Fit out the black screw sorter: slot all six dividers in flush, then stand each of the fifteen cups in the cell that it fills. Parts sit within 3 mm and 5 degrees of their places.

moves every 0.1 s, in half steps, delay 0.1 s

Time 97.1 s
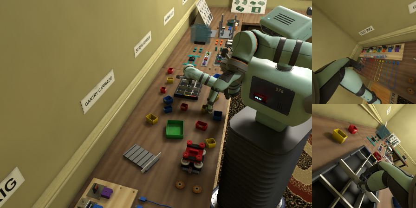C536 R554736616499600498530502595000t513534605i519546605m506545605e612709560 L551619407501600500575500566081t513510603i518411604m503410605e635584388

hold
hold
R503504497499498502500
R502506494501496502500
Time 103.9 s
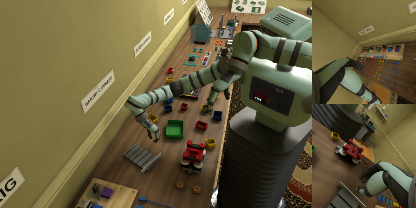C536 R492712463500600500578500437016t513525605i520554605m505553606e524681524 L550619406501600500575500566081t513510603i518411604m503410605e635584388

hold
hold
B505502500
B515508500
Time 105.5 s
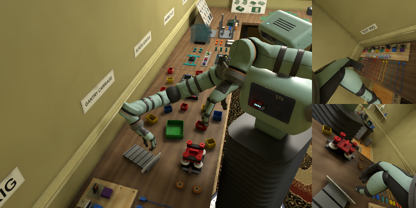C536 R487712450500600500577500437016t513525605i520554605m505553606e519681512 L545620393501600500575499566081t513510603i518411604m503410605e631584376

hold
R502508501
R501518496
R501534496
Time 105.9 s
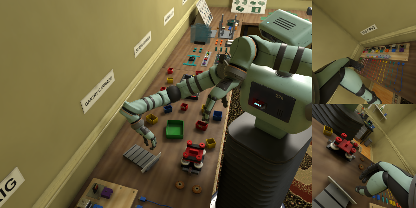C536 R488713451500600500577500437016t513525605i520554605m505553606e520681512 L546619395501600500575500566081t513510603i518411604m503410605e631584377

R502548501
R503554503
R503554503
R504554501
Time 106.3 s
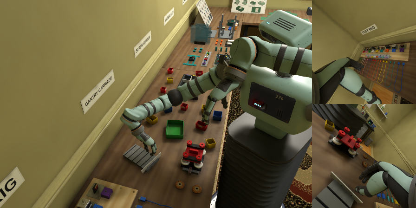C536 R488723451500600500577500437016t513525605i520554605m505553606e522685510 L546619395501600500575500566081t513510603i518411604m503410605e631584377

R502550501
R502538499
R502522499
R502510501
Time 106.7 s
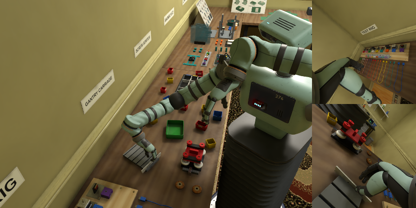C536 R488733451500600500577500437016t513525605i520554605m505553606e525689508 L546619394501600500575500566081t513510603i518411604m503410605e631584377

hold
hold
hold
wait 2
R504498499
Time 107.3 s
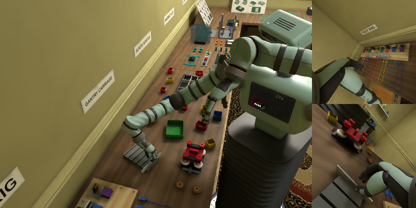C536 R487734451500600500577500437016t513525605i520554605m505553606e525690508 L546619395501600500575500566081t513510603i518411604m503410605e631584377

hold
hold
hold
R502508499
R503516497
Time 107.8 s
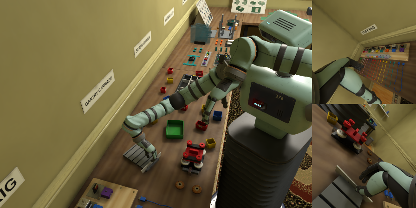C536 R488733451500600500577500437016t513525605i520554605m505553606e525690508 L546619395501600500575500566081t513510603i518411604m503410605e631584377

R503524497
R503528497t500504500i500498500m500497500
R502526499t500506500i500496500m500494500
R502520499500500500500
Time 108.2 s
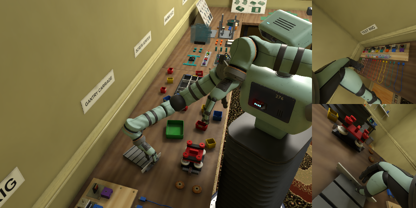C536 R488738450500600500577500437015t513525605i520553605m505553606e526691506 L546619395501600500575500566081t513510603i518411604m503410605e631584377

Rt500505500i500496501m500494500
Rt500505500i500496501m500494500
Rt500505500i500495500m500494500
Ri500494499m500498499
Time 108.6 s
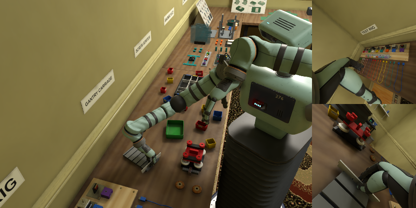C536 R488741450500600500577500437003t513532605i520549606m505546606e526692505 L546619395501600500575500566081t513510603i518411604m503410605e631584377

Rt500505498i500497499m500497498
Rt501509496i499497498m499495497
R502498501t501512495i499496498m499494497
R502486501t501511496
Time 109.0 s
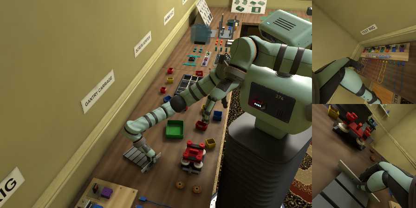C536 R488741450500600500577500437000t513533605i520545605m506545606e526692505 L546619395501600500575500566081t513510603i518411604m503410605e631584377

R502472501i499495498m499493496
R504452501
R502436507500504500500
R499442525500516500500e495490538
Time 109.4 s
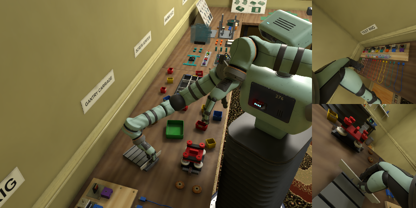C536 R488734450500600500577500437000t513533604i520545605m505544605e525690507 L546619395501600500575500566081t513510603i518411604m503410605e631584377

R495460544498532499500
R491482572498550499500
R487494592501564498500
R487500602501570498500
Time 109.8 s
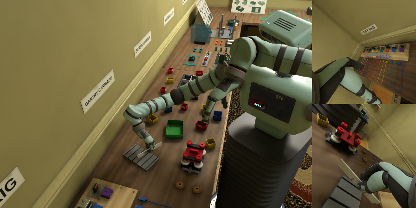C536 R486725460500600500560500420000t513533604i520545605m504544605e527690521 L546619394501600500575500566081t513510603i518411604m503410605e631584377

R486504604500572500500e556514592
R487504602500572500500e562514581
R487504600500570500500e560508572
R486504598500568500500e559504563
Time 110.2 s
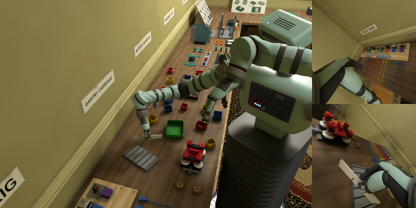C536 R482725483500600499509499400000t513533604i520545605m504544605e539693543 L546619395501600500575500566081t513510603i518411604m503410605e631584376

R489504595500566500500e557504554
R496504597502566501500e561504549
R505504604502566501500e567502547
R523502607500564500500e580502547
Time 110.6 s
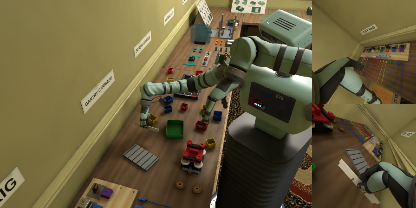C536 R480726505500600499458500409000t513533604i520545605m504544605e553694555 L546619395501600500575500566081t513510603i518411604m503410605e631584376

R541502610500560500500e591504544
R550504613502558501500e596502536
R553504611502558499500e594500528
R552504607501556498500e586498519
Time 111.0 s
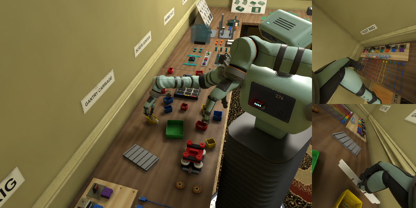C536 R487726530500600499421499439000t513533604i520545605m504544605e573695565 L546619395501600500575500566081t513510603i518411604m503410605e631584376

R549504602501554498500e578500511
R551506605502554499500
R553506610502556501500
R553504611500558500500
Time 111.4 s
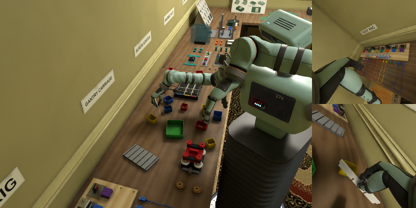C536 R498726554500600500403500477000t513533604i520545605m504544605e592695568 L546619395501600500575500566081t513510603i518411604m503410605e631584376

R555504612501558498500e550500492
R555506610501560498500
R554508606501560498500
R556508592501560498500 L502502499
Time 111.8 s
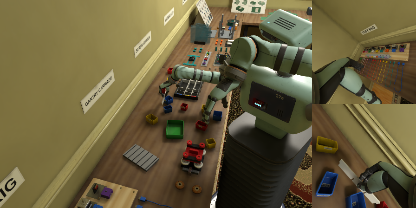C536 R509726579499600499403500523000t513533604i520545605m504544605e604694566 L546619395501600500575500566081t513510603i518411604m503410605e631584376

R560506578502560499500e526512483
R567506570502564499500e523516478
R573506565501570498500e518518476
R574506561501572498500
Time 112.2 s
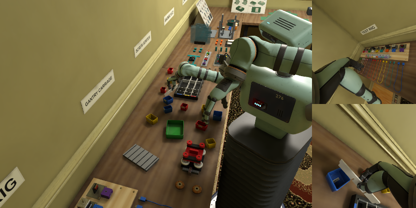C536 R523727598500600500424500565000t513533604i520545605m504544605e611696563 L546619395501600500575500566081t513510603i518411604m503410605e631584376

R574508561501572498500
R574508561501572498500
R574510561499572498500
R570508558499570498500t500511496m500494497
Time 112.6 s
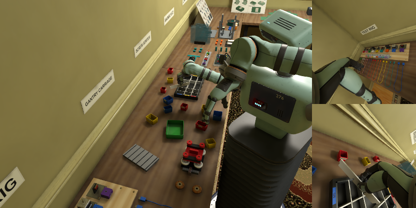C536 R539727613499600500469500595000t513533604i520545605m504544605e613699559 L546619395501600500575500566081t513510603i518411604m503410605e631584376

R567508555501566498500
R557516548501556498500
R546524536499546498500
R527528521499528498500
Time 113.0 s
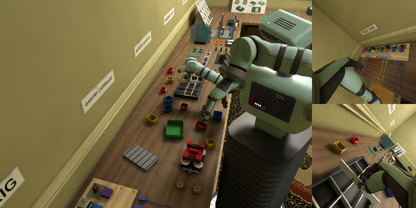C536 R554728626499600500518500598000t513533604i520545605m505544605e608701558 L546619395501600500575500566081t513510603i518411604m503410605e631584376

R510526507501512498500
R502516499
hold
hold
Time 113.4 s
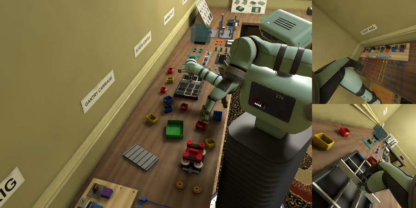C536 R558732629500600500532500595000t513533604i520545605m505544605e606702558 L546619395501600500575500566081t513510603i518411604m503410605e631584376

hold
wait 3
R500502500
hold
hold
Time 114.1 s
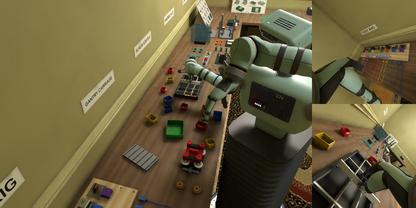C536 R557733629500600500531500595000t513533604i520545605m505544605e606702558 L546619395501600500575500566081t513510603i518411604m503410605e631584376

R502502499
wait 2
R504504499505496497500
R505506497508492494500
R505510497506494495500
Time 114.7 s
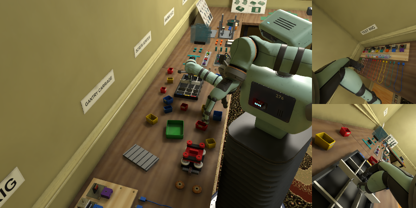C536 R557733629501600502530498595000t513533604i520545605m505544605e607702557 L546619395501600500575500566081t513510603i518411604m503410605e631584376

R504512499
R502510501
R500508500
R501510498501498502500
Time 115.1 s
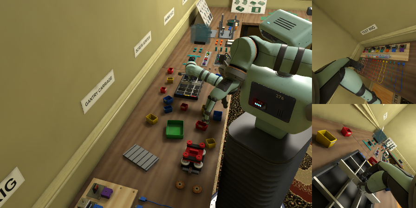C536 R558735629503600504528495596000t513533604i520545605m505544605e608702557 L546619395501600500575500566081t513510603i518411604m503410605e631584376

R501512498
hold
hold
R502502499
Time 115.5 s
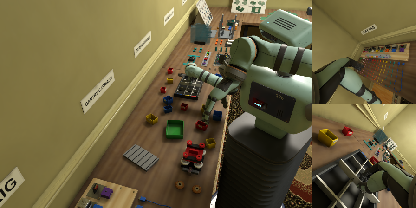C536 R558737628502600505527495596000t513533604i520545605m505544605e609703556 L546619395501600500575500566081t513510603i518411604m503410605e631584376

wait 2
R502502501
R502504501
R502506501500502500500
R502506501
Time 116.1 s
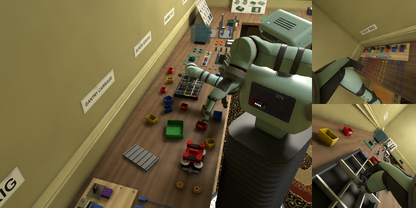C536 R558737629502600505527495596000t513533604i520545605m505544605e609703556 L546619395501600500575500566081t513510603i518411604m503410605e631584376

R502504501500502500500
R502504499
R502506499
R502506501499498502500
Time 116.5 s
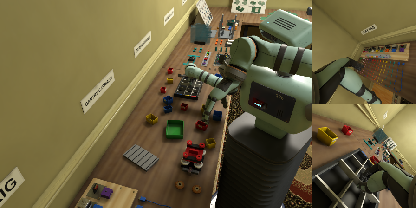C536 R558738629503600505528495596000t512533604i520545605m505544605e608703556 L546619395501600500575500566081t513510603i518411604m503410605e631584376

R502506501
R502504499501500504500
hold
R502502499
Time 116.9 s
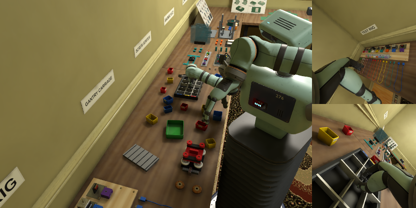C536 R558739629500600505528495596000t512533604i520545605m505544605e609703556 L546619395501600500575500566081t513510603i518411604m503410605e631584376

hold
hold
R502504499
R502508501t501509497i499496499m500496498
R502510501t500503499i500499499m500498499
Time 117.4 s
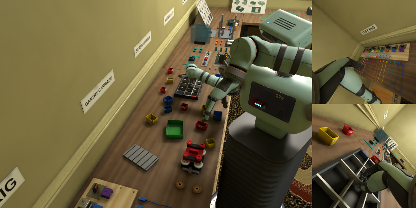C536 R558739628500600505528495596000t512533604i520545605m505544605e609703556 L546619395501600500575500566081t513510603i518411604m503410605e631584376

R502508499t500499500i500501500m500501500
R502506499t500499500i500501500m500501500
Rt500498500i500502500m500502500
Rt500498500i500503500m500503500
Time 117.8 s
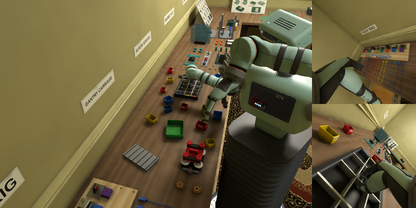C536 R558741629500600505528495596001t513532605i520546605m505545606e609703555 L546619395501600500575500566081t513510603i518411604m503410605e631584376

Rt500494500i500506500m500507500
Ri500506500m500507500
hold
Rt500498500
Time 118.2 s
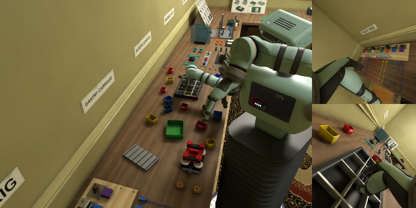C536 R558741629500600505528495596012t512527605i520551605m505551605e609703555 L546619395501600500575500566081t513510603i518411604m503410605e631584376

R502498501
R502486501
R502472499e504492507
R499452496500498500500e503490511
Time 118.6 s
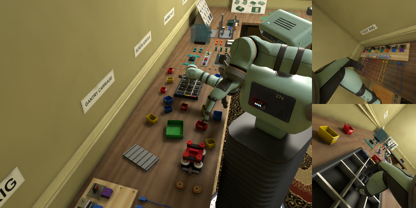C536 R558740629500600505528495596015t512526605i520553605m505554605e609703556 L546619395501600500575500566081t513510603i518411604m503410605e631584376

R492438491500494500500
R471448477500484500500
R448466458499472498500
R426484439497458497500
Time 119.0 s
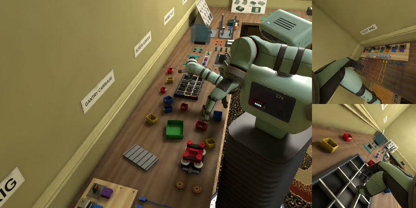C536 R555728626500600505522495597016t512526605i520553605m505554605e609702557 L546619395501600500575500566081t513510603i518411604m503410605e631584376

R411498426496448499500e489502503
R406504422496446499500e486498506
R405506420496446499500e477498508
R404504422496446501500
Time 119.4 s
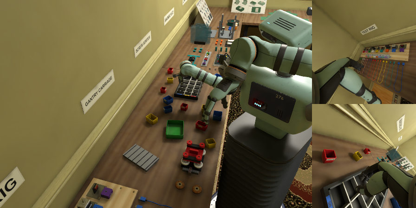C536 R536726611501600503486497599016t512525605i520553605m505554605e606703557 L546619394501600500575500566081t513510603i518411604m503410605e631584376

R407506425496446501500
R420512433496454501500
R437520446498464501500
R463524468498478501500
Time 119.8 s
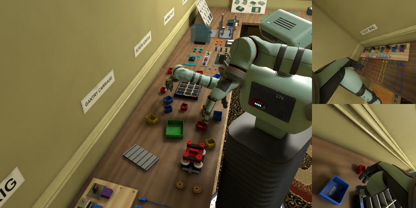C536 R516728594501600501449499586016t512525605i520553605m505554605e599703559 L546619395501600500575500566081t513510603i518411604m503410605e631584376

R487522488498490501500
R499512498499496502500
R502504499
hold
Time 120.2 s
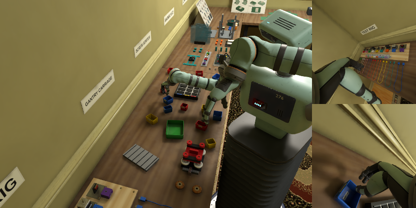C536 R510732590500600501440500580016t512525605i520553605m505554605e597703559 L546619394501600500575500566081t513510603i518411604m503410605e631584376

hold
R502508501
R501516502500498500500
R503524503
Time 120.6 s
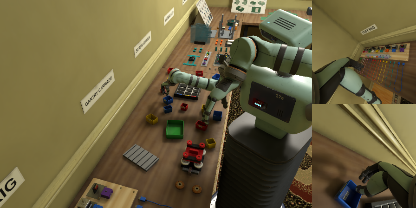C536 R510732590500600501440500580016t512525605i520553605m505554605e597703559 L546619394501600500575500566081t513510603i518411604m503410605e631584376

R503528503498498501500t500503500i500498500m500497500
R504524501t500506500i500496500m500495500
R504520501500498500500m500495500
Rt500505500i500496500m500494500
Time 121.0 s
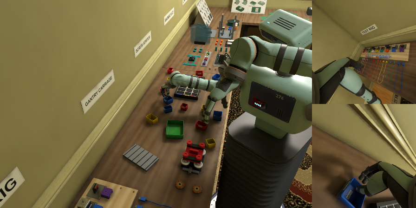C536 R510738591500600499439500579011t512528605i520552605m505551606e598704558 L546619395501600500575500566081t513510603i518411604m503410605e631584376

Rt500505500i500496500m500494500
Rt500505500i500496500m500494500
Rt500502500i499495500m500499499
Rt500500499i499495500
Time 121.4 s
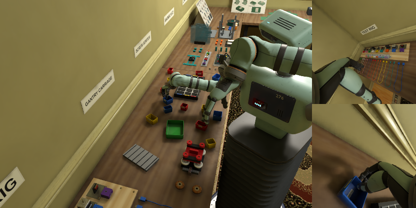C536 R511739591500600500438500579001t513533605i521547605m505545606e598704558 L546619394501600500575500566081t513510603i518411604m503410605e631584376

Rt500505498i499499499m500496498
Rt501510496i499498498m500494498
Rt502515495i499497498m500493497
R502492501
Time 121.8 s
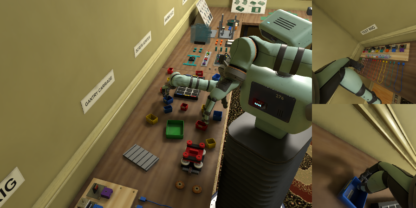C536 R511739591500600500438500579000t512533605i520546605m505544605e598704558 L546619394501600500575500566081t513510603i518411604m503410605e631584376

R502480501t501512496
R502464499i499495498
R504444501
R511440512500506500500
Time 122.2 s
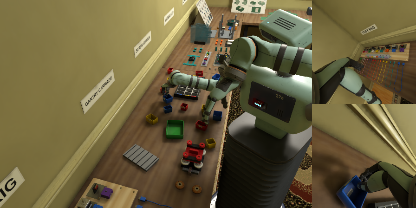C536 R511734591500600500438500579000t513534604i520546605m506544605e598703559 L546619395501600500575500566081t513510603i518411604m503410605e631584376

R526450526500518500500e501484517
R544466548500532500500
R564482573500546500500
R576494587500558500500
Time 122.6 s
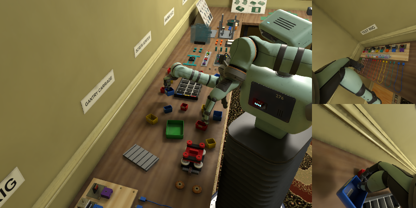C536 R516723597500600500450500586000t513534604i520546605m506544605e598700562 L546619394501600500575500566081t513510603i518411604m503410605e631584376

R583500593500562500500
R581502593502560501500
R578502590502558499500
R569506579501552498500
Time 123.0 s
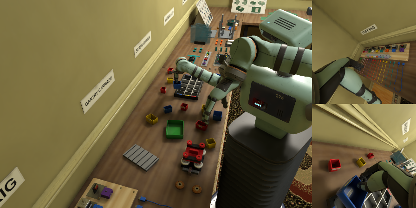C536 R533722617499600499492501600000t513534604i520546605m506544605e600700562 L546619395501600500575500566081t513510603i518411604m503410605e631584376

R557514563500544500500e492488514
R539520543502530499500
R522520523502514499500
R508516507502506501500
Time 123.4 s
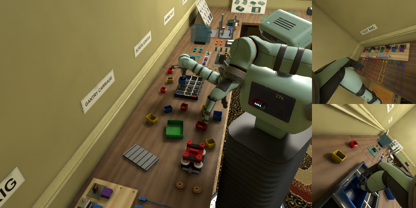C536 R545725631499600499524501597000t513534604i520546605m506544605e598698564 L546619395501600500575500566081t513510603i518411604m503410605e631584376

R504508501
hold
hold
R502506501499492498500
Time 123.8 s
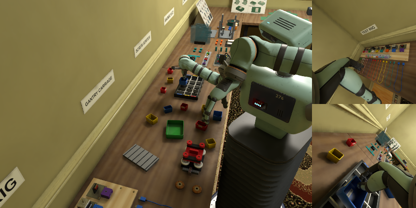C536 R546727632499600500527500596000t513534604i520546605m506544605e598698564 L546619394501600500575500566081t513510603i518411604m503410605e631584376

R502512501497488497500
R502516499496492499500
R502518499498496499500
R502516499
